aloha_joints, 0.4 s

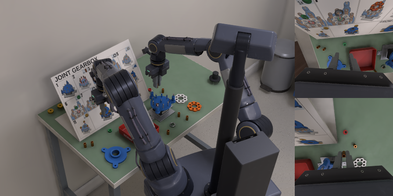R joints -24 52 -1 64 -19 72 9, 565 -17 82, 0 1 -100, 37 -93 0, 11. L joints -12 14 -14 101 -18 66 16, 428 269 132, 0 0 -100, 18 -98 0, 30. Torso joints 460. Base. Camera -775 595 1282, 69 -29 -66, -39 -92 0
[-0.210, 0.250, -0.251, 1.759, -0.313, 1.144, 0.275, 0.27, -0.415, 0.916, -0.010, 1.124, -0.326, 1.254, 0.151, 0.10, 0.460, 0.000, 0.000, 0.000]

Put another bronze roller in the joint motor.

[-0.210, 0.251, -0.251, 1.758, -0.313, 1.144, 0.275, 0.27, -0.525, 0.779, 0.022, 1.263, -0.329, 1.297, 0.182, 0.00, 0.460, 0.000, 0.000, 0.000]
